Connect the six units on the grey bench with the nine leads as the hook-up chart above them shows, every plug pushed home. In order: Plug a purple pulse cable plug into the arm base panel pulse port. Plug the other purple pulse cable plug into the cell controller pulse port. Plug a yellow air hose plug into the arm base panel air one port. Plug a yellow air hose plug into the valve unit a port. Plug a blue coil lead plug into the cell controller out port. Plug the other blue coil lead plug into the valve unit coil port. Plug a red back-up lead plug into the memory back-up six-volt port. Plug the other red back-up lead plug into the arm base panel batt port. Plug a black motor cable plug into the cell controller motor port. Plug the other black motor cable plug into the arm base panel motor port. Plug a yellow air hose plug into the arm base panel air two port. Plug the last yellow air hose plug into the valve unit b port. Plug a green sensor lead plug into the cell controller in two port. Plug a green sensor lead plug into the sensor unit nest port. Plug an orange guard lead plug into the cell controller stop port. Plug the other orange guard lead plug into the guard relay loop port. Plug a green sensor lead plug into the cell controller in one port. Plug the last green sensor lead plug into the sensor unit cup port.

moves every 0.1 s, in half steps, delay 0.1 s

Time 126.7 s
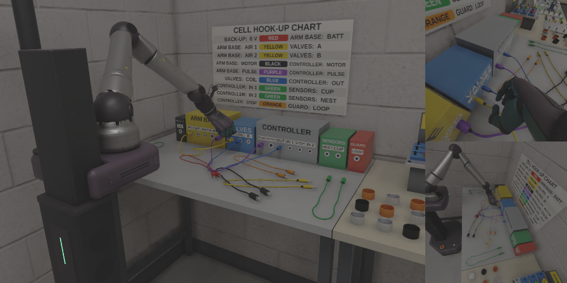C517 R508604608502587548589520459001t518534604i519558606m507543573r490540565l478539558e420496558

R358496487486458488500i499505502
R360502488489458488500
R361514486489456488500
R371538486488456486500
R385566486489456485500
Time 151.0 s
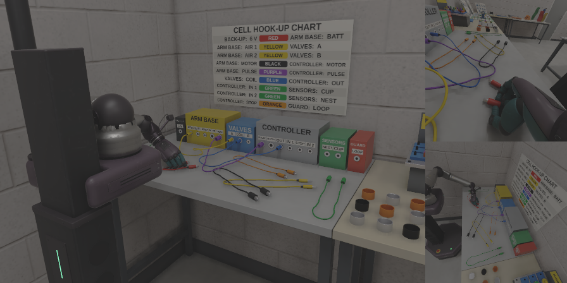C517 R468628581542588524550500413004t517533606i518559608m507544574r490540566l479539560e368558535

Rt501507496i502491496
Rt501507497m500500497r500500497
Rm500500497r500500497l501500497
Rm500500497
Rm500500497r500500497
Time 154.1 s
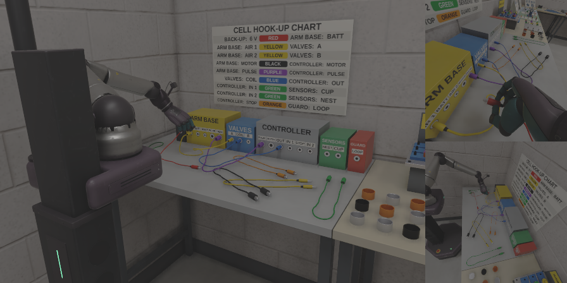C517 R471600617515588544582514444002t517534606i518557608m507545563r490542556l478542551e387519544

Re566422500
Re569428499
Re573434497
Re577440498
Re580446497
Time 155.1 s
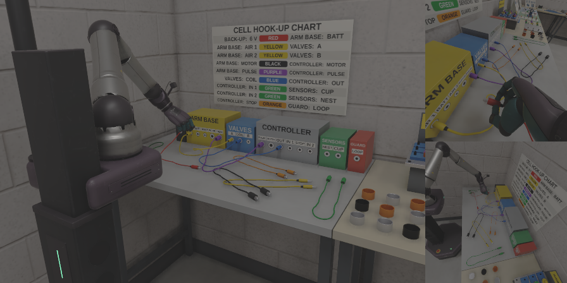C517 R471601617516588544582514444002t517534606i518557608m507545563r490542556l478542551e417496543

Re596480496
R500496500e580486497
Re552494499
hold
R499498497
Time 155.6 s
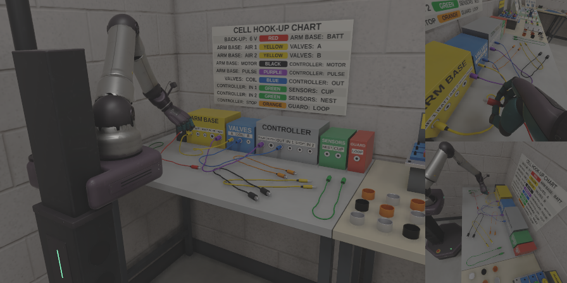C517 R471600618516588544582514444002t517534606i518557608m507545563r490542556l478542551e431493543

hold
hold
B500503500
B501514500
B501529500
B501543500
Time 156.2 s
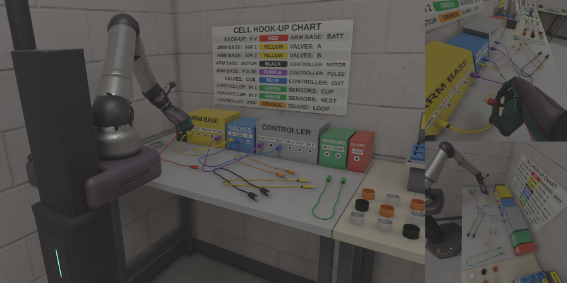C517 R467600620515588545582514444002t517534606i518557608m507545563r490542556l478542551e427493546

B501552500
B502554500
B502548500
B501537500
B500522500
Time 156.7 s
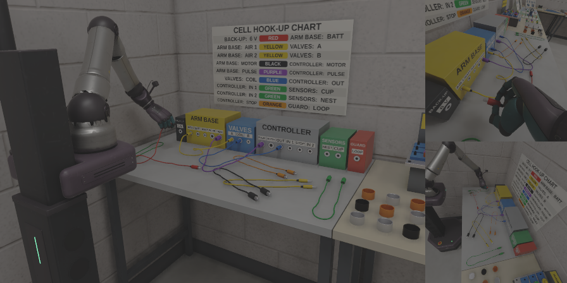C517 R446601635516588544582513444002t517534606i518557608m507545563r490542556l478542551e407493560

hold
hold
hold
hold
hold
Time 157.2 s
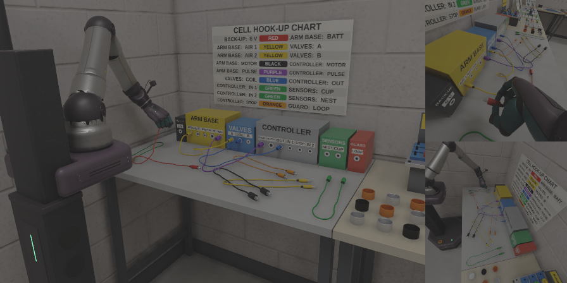C517 R445600636515588545582514444002t517534606i518557608m507545563r490542556l478542551e405493561

hold
hold
hold
R506518516
R510538538
R516566565
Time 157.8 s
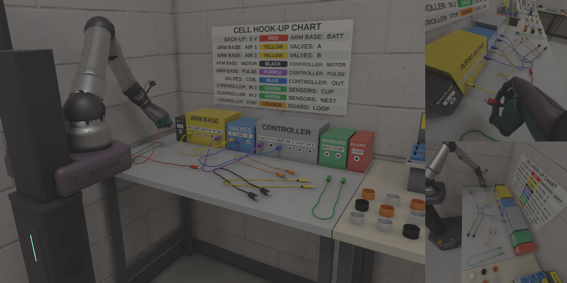C517 R445601637515588545582514444002t517534606i518557608m507545563r490542556l478542551e405496563

R520578580
R523572575
R527556560
R521532536
hold
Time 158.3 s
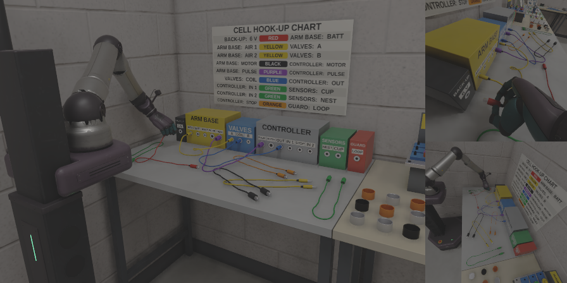C517 R449615651516588544582513444002t517534606i518557608m507545563r490542556l478542551e408512574

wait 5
R499498497
hold
hold
R509498508499504502500
R516500519498506503500
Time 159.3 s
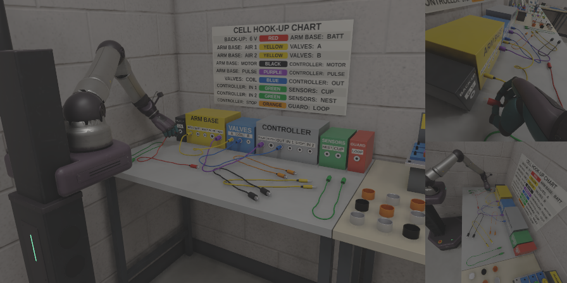C517 R450616653515588544582514444002t517534606i518557608m507545563r490542556l478542551e408513574

R522500528495508504500
R521502526495506504500
R517500521
R512500514t502518490i504482487r500501500
R509498508
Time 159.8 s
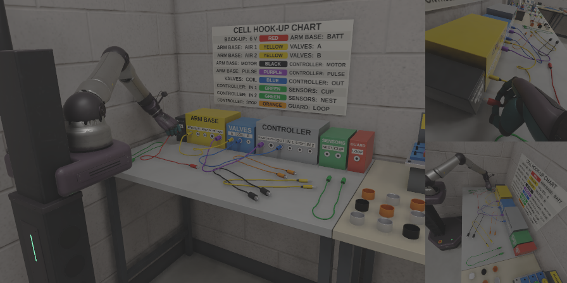C517 R453616657515590541579514441002t517534606i518557608m507545563r490542556l478542551e412520577

R505498506
R505496506
R504496505
R504496505
R504496505
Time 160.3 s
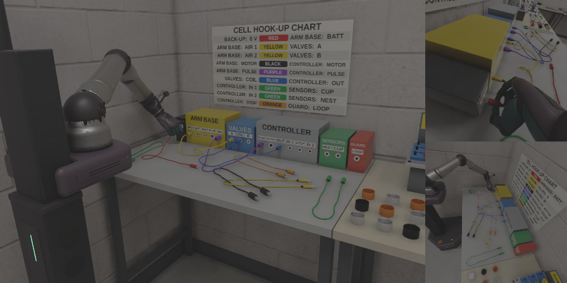C517 R455616659515590541579514440002t517535606i519557608m507545563r490543556l478542551e413522578

R504496505500500500500
hold
hold
hold
hold
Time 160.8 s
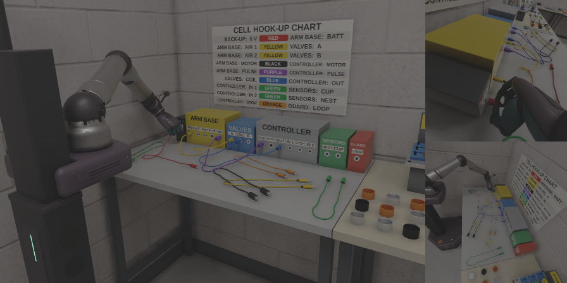C517 R455617659515590541579513440002t516535606i519557608m507545563r490543556l478542551e413522578

R501496506502502501500t504521488i505479485
R502496508502504501500t504521487i505479484
R504496512
R505496513500504500500
R507494515501504498500
R509494516
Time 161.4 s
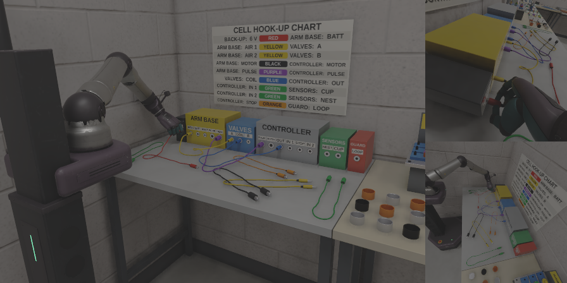C517 R455617660516590540577514438001t516535606i518557608m507545563r490543556l478542551e413525579

R507492517
R506492519
R508494520
R506498516502500501500
R508498513
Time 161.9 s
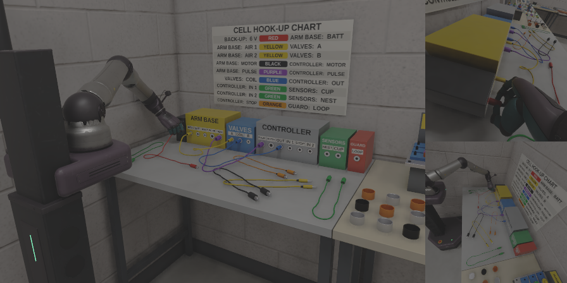C517 R456617662517590540576513437001t515536605i518558608m507545563r490543556l478542551e414528579

R509498511
R509494511
R509492508501498498500
R505494503507496493500
R502498497516492487500
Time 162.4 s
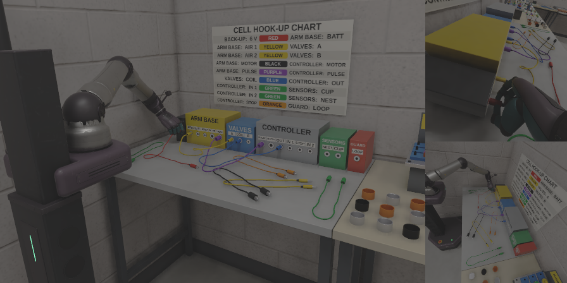C517 R456617662517590540576514436001t515536605i518558608m507545563r490543556l478542551e413527579

R501498496e484470491
hold
hold
hold
hold
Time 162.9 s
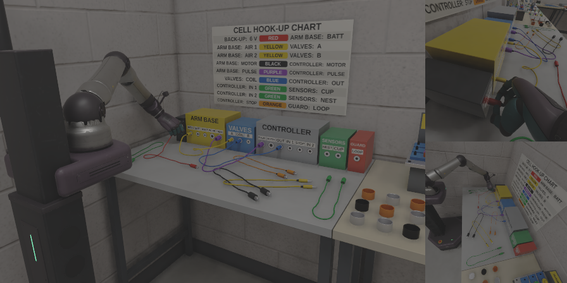C517 R456617662520586547579514440001t516535605i518558608m507545563r490543556l478542551e411523578

R501496498t503516491i503483490
Rt501506497i501494497
R501494496t500499500i500501500
R501492496t500497500i499503500
R500474490501502498500t500495500i500505500
R498454479501504498500t500491501i499509499m500499505r500499502l500498504
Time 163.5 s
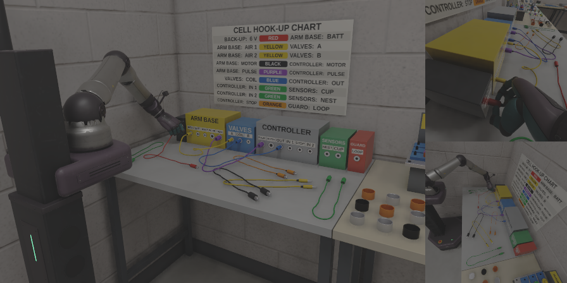C517 R456616661521586547579514440006t516532606i518561608m507545563r490543556l478542551e411522578

R503438451499514497500t501492501m500498507r500498506l500499503
R508434418497526498500t501496501i499504500m500499508r500499504l501498506
R519444389495538497500t501500500m500500506r500499503l500500503
R526458372495546497500m500500504r500500502l500500503
R531474361494548498500m499500503l500500502e504442469
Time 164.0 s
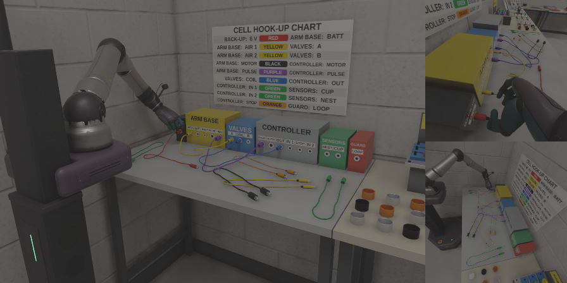C517 R458605646530586541568512427015t517526607i517568608m507544572r490541562l478540557e409509572

R535486359494550498500r500500502e499452473
R537494355494550498500r500500502e482464477
R537498355492550497500r500500502l501500501e463476484
R537498355492548497500r500500502e449486489
R539498357491548499500e447494495
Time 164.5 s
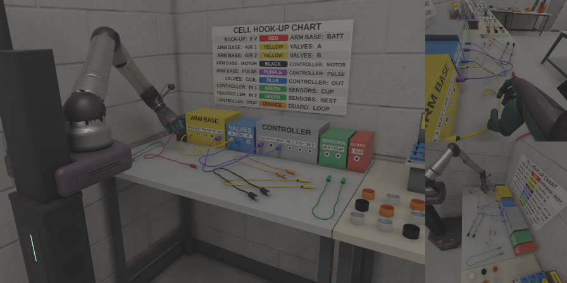C517 R466603618543587526540507409014t517526606i517568608m506544574r490541565l479540559e405501567

R541500358493550500500l500499501e448504501
R541506358493550500500r500499501e454516507
R540522362493550500500e460536519
R538538368493550500500e467556530
R533562382494550501500e475584543
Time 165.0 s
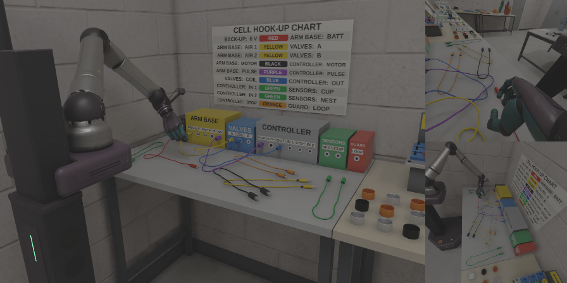C517 R474606590548587506508503400014t517526606i517568608m506544574r490540566l479539560e396504569

R528580400494546501500e482604551
R520584429497534501500e487606547
R514574456497520501500e487594537
R506550477
hold
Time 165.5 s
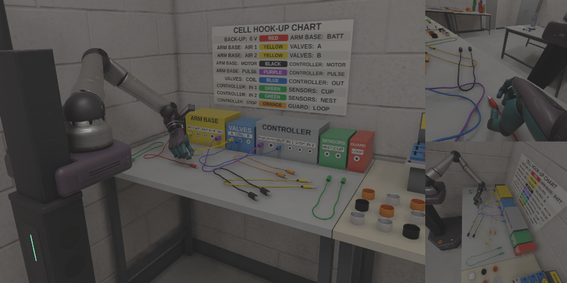C517 R478621576548587493486500401014t517526606i517568608m506544574r490540566l479539560e393522577

hold
hold
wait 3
R502500497500514500500e505518506
R503504495500528500500e511536512
R505508493500546500500e521560519
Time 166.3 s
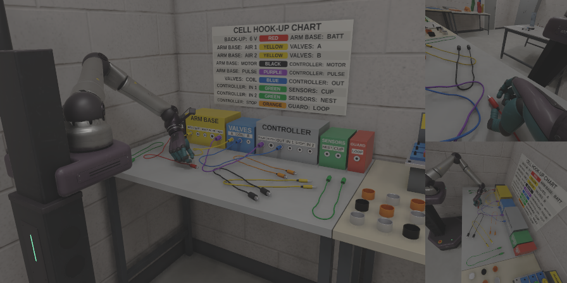C517 R478622576548588492483500401014t517526606i517568608m506544574r490540566l479539560e393526578

R505512493500556500500e531572522
R505516493500556500500e537576521
R505518493500550500500t501505500i501495500e540562516
R502524494502534501500e534548511
R502528494i501495500e521540508
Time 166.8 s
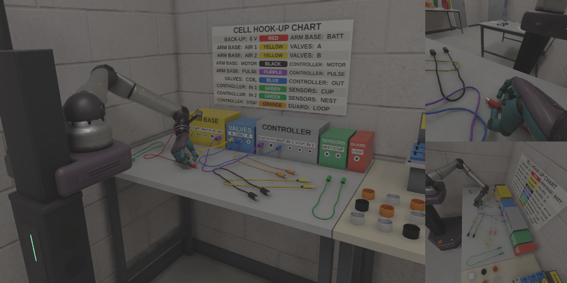C517 R479625574543587476450500413011t517528607i518566608m506544574r490540566l479539560e399538581

R501524496t500502500i500495500e502534504
Ri500495500e493530503
R501506498500500500500t500501500i500495500
Rt500503500i501494500
Ri500499500
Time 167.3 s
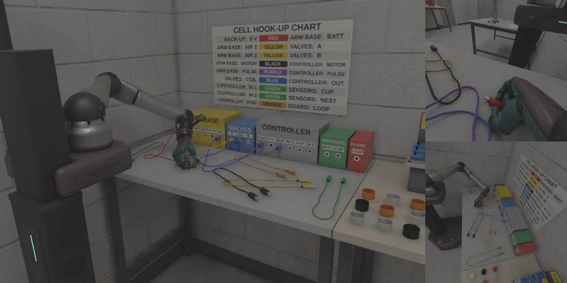C517 R479628574541587474446500416005t518532607i518559609m506543574r490540566l479539560e399543582

Rt500502499i500497498
Rt501504497i501495496m501500497r500500497l501500498
Rt501506496i502492495
Rm500500497r500500497l501501497
Rt500507497i501492496m500500497r500500497l501500497
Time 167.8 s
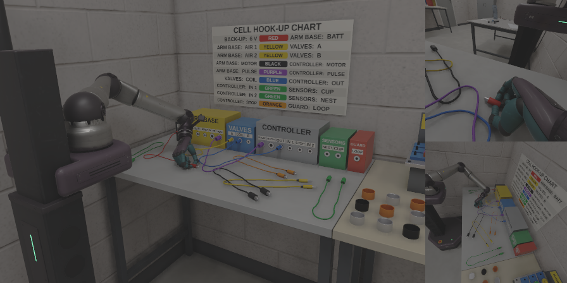C517 R479628574541587474446500416002t518534605i519558608m507544571r490540564l479539558e399544582

Rt500506498m500500497r500500497
Rm500500497r500500497l500500498
Rm500500497r500500497l500500498
hold
R501500496m500500497r500501497l500501498
hold
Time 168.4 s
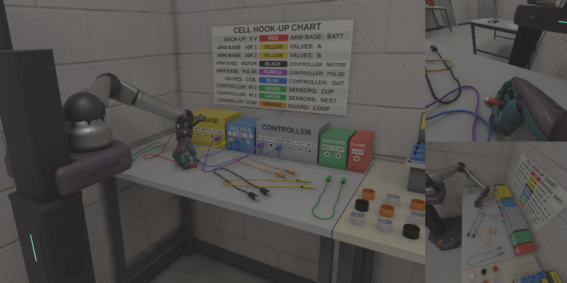C517 R479628574541587474446500416002t517534606i518558608m507544565r491540558l479540553e399544582

hold
Rm500501498r499501499l500501499
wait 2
R499478497t502511495i503487493r500502500
R499456497t503517491i504482489
R501430498i504482488r500501499l500501499
R501412498t503518490i504481488r500501499
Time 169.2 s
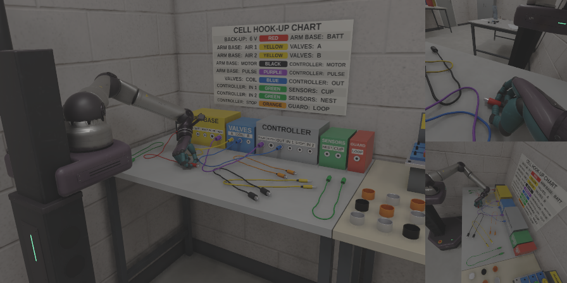C517 R479625574541587474446500416002t517534606i518557608m506545563r490543557l478541552e398540582

R499400497
R499394497
R499404497
R502424497
R501452498
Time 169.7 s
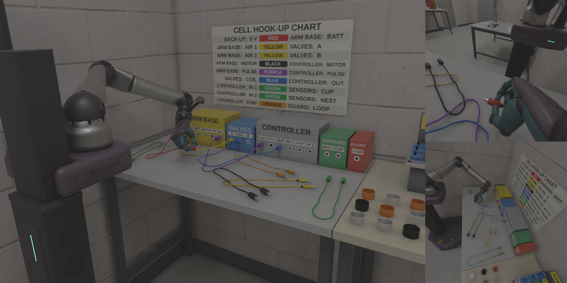C517 R479606574541588474446500416002t517534606i519557609m506545563r490543556l478542551e396529579

hold
hold
hold
hold
B500499500
B500491500
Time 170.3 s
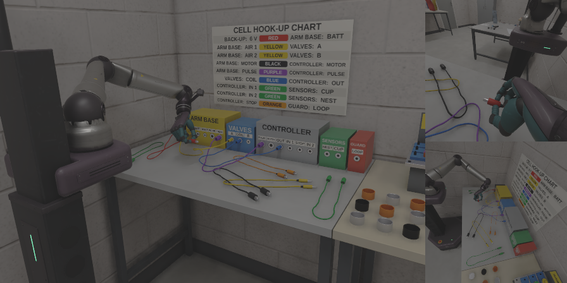C517 R479602574541587474446500416002t517534606i519557609m506545563r490543556l478542551e395527579

B499479500
B499471500
B499475500
hold
hold
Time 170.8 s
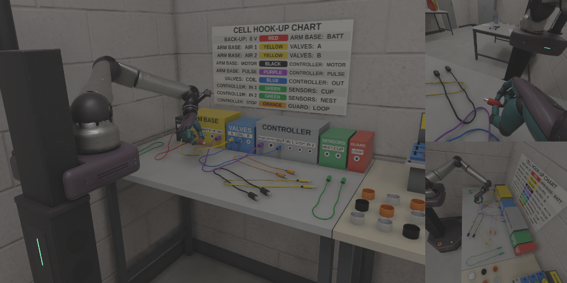C517 R488602567541588474446500416002t517534606i519557609m506545563r490543556l478542551e404527573

hold
hold
hold
Ri504481486
hold
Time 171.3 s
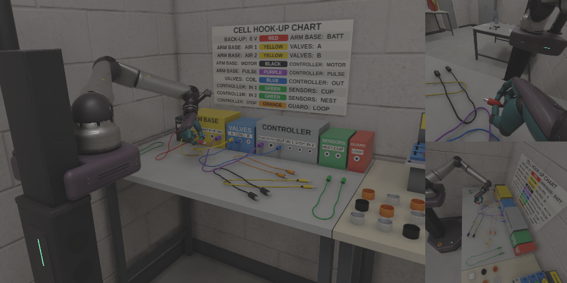C517 R486602568541587474446500416002t517534606i519557609m506545563r490543556l478542551e403527573

hold
R494502520503484499500
R485504546507468497500
R477506579509446497500
R470504603512432496500
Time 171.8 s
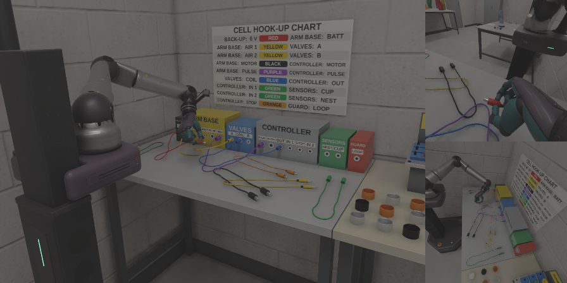C517 R485603574545588482458503410002t517534606i519557609m506545563r490543556l478542551e399527572

R468502616514420497500
R466500622516416499500
R465500624516414501500
R466498625516414501500
R468500626517414504500
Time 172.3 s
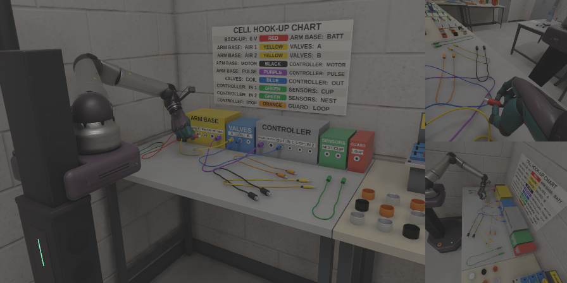C517 R479603599545588516512512401002t517534606i519557609m506545563r490543556l478542551e386523567

R470500628515414506500
R472510624514414507500
R475522619514414507500
R480542610513416509500
R486560597512422511500
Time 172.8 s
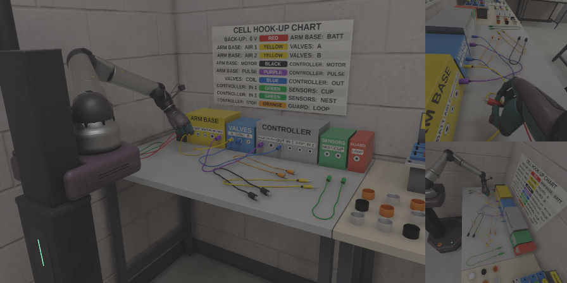C517 R472607625522587545563522425002t517534606i519557609m506545563r490543556l478542551e385518565

R498560579509442508500
R509550560505464506500
R512532535503482502500
hold
hold
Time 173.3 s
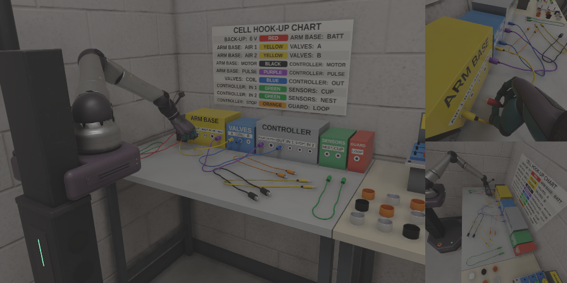C517 R472616637506586551579527446002t517534606i519557609m506545563r490543556l478542551e393520569

hold
hold
hold
R501498498
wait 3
R509498508
R517500517
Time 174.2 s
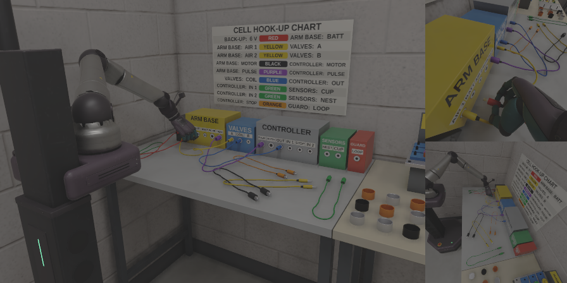C517 R472616638506585552580527446002t517534606i519557609m506545563r490543556l478542551e393521569

R523500526503500499500
R523500526
R518500520t504518491
R512500514
R509498508
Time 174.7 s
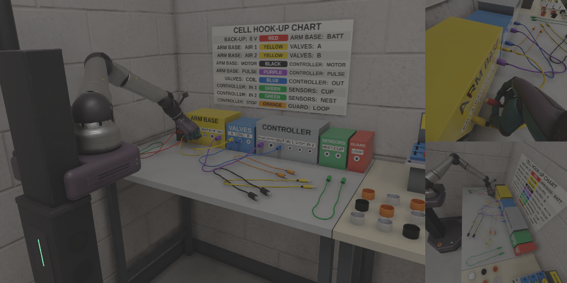C517 R476616643506585552580528446002t518534606i519557609m506545563r490543556l478542551e397524571

R505498506
R507496505
R507498505
R505498503
R504498505
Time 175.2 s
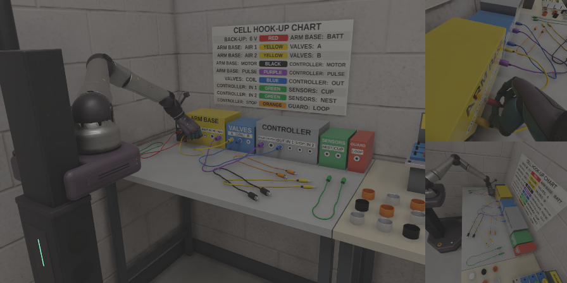C517 R477616644506585552580528446002t518534606i519557609m506545563r490543556l478542551e398525571

R504496505
hold
hold
hold
hold
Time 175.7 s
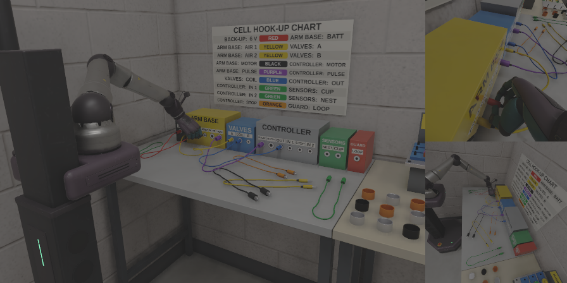C517 R477616645506585552579528446002t518534606i519557609m506545563r490543556l478542551e399525572

hold
R502496504500502500500t504521488i505479483
R503496507500504500500
R505496511500506500500t504522488i505478482
R506496512
R507494515503504499500
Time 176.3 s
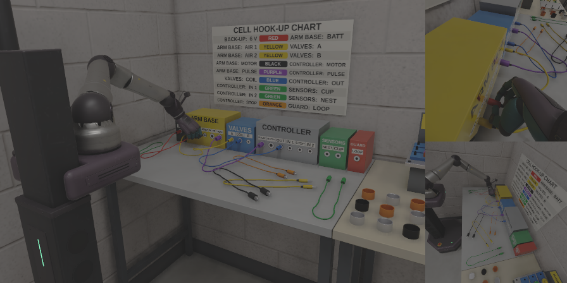C517 R478616645507585552578527444001t517534606i518557608m506545563r490543556l478542551e399526572

R509494516
R507492517
R508492520
R507494517
R506496516
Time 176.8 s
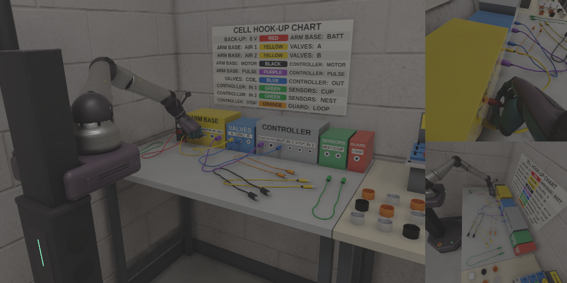C517 R478616647508585552577528442001t516535606i518557608m506545563r490543556l478542551e400528573

R507498515t504521486i505478484
R508496513
R509494511
R508492510
R505494503504496498500
R502498497506492495500
hold
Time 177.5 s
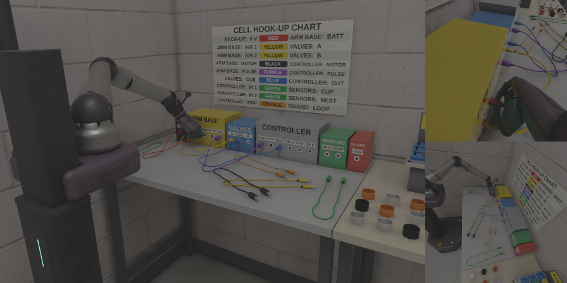C517 R479616647508585553577528443001t515535605i518557609m506545563r490543556l478542551e400527572

R502498497
hold
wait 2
Rt503517491i504483489
R501496498t501506497i501493497
Rt500499500i500501500
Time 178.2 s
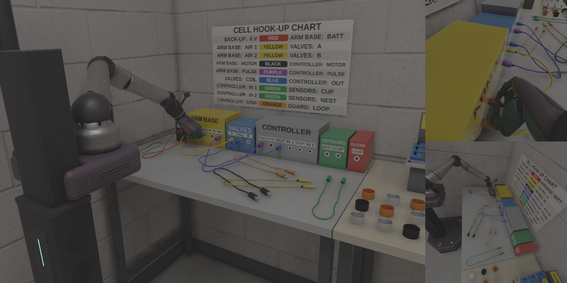C517 R479616646509583554579527446001t516535606i518557609m506545563r490543556l478542551e399527572

Rt500497500i500503500
Rt500495500i499505500
Rt501491500i499509499m500499505r500498503l501498502
Ri499507499m500498507r500499503l501497504
Rt502498500i500504499m500499509r500498507l500499504
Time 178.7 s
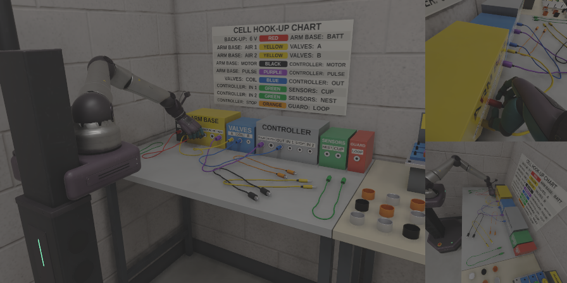C517 R479616647509583555580527446014t516526606i517566608m506543567r490542558l479540553e399527572

Rt501502500m500500506r500499504l500499503
Ri500499500m500501504
R499494494r500500502l500500502
R499476487500502500500l500500502
R500454476500506500500t500499500i500501500m500500501r500500502
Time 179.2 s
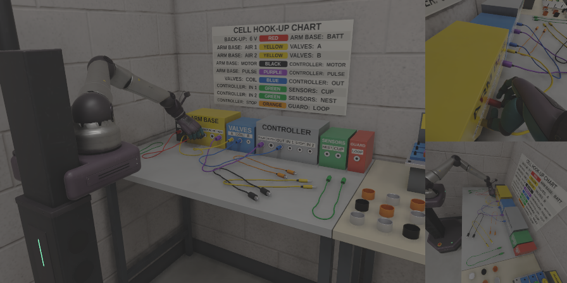C517 R479616646509583555579527446012t517528606i517566608m506544573r490541563l478540557e398526572

R510444446498518499500t500499500r500500502l501500502
R523444414497532498500
R534452387496544495500
R540460372495552494500r500499501l500500501
R545470366493556495500i500499500
